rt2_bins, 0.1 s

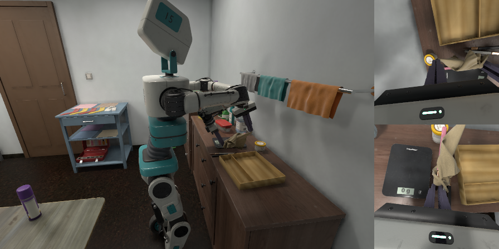R 405 23 65, 49 -14 -86, -26 -97 0, 10. L 550 -48 176, 38 -4 -92, -91 12 -38, 2. Base. Camera -86 -929 588, 24 91 -35, 97 -26 -2

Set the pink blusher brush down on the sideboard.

0 128 128 132 128 129 141 255 128 128 126 129 132 128 253 128 128 128
